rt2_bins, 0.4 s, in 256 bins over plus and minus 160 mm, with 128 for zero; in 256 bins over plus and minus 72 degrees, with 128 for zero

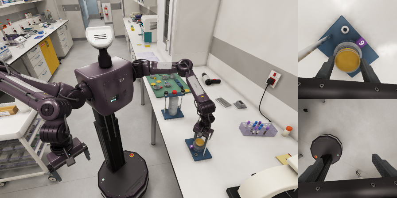R 324 -378 315, 0 0 -100, 0 -100 0, 110. L 574 277 92, 0 0 -100, -100 -10 0, 56. Base. Camera 779 -412 901, -56 58 -59, 73 69 -1

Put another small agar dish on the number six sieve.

0 128 128 128 128 128 128 0 128 128 124 128 128 128 134 128 128 128
